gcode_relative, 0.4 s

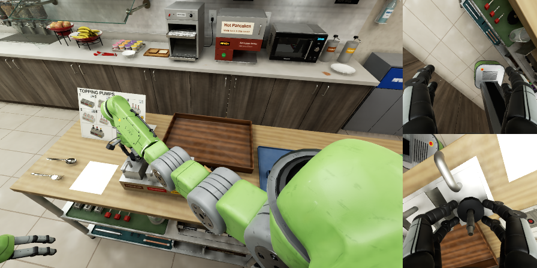R 676 -89 176, 0 -1 -100, 93 36 0, 45, tips 18 -30 146, 18 31 146, -18 31 146, -18 -29 146. L 470 319 189, 0 0 -100, 0 -100 0, 126, tips 18 74 147, 18 -74 147, -18 -74 147, -18 74 147. Base. Head -35 45. Camera 102 -46 800, 58 -41 -71, -57 -82 0

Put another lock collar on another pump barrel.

T1 G91 G1 X0.5 Y0.4 Z61.9 A0.0 B0.0 C0.0 S45.5
T1 M100 (thumb) 0.0 -1.4 0.0
T1 M100 (index) 0.0 0.5 1.0
T1 M100 (middle) 0.0 1.5 0.0
T1 M100 (ring) 0.0 -2.6 0.0
